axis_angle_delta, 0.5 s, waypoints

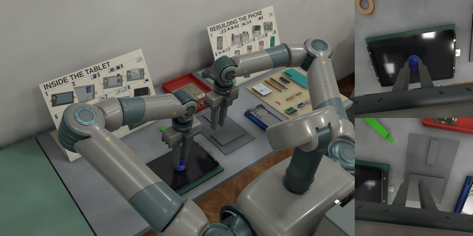R 523 -188 69, 0 0 -100, 0 -100 0, 27. L 461 37 60, 0 0 -100, 0 -100 0, 22. Camera -208 574 1022, 59 -46 -66, -59 -81 3

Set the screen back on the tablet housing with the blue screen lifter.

right rotation: -0.95 0.04 0.32 0.1
left position: 0.0 0.0 -0.2; rotation: 0.99 0.04 0.12 0.1; gripper: 0.0
